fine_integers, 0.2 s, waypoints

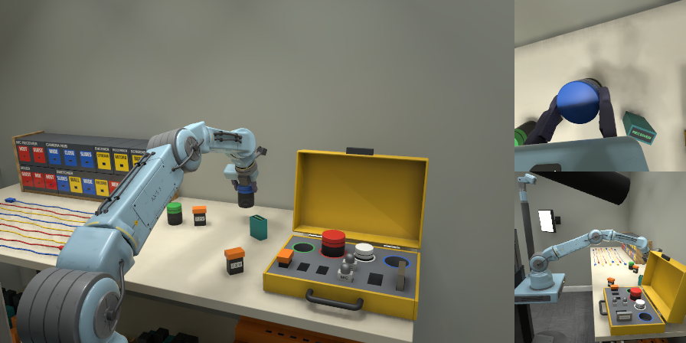R 856 41 120, 50 -1 -86, 0 -100 1, 53. Base. Camera -336 -465 544, 89 37 -27, 38 -93 -2
85620,4120,11986,30259,-3,8141,5298,0,0,0

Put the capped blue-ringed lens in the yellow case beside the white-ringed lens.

84882,3563,16485,30275,-40,8179,4335,2,0,1
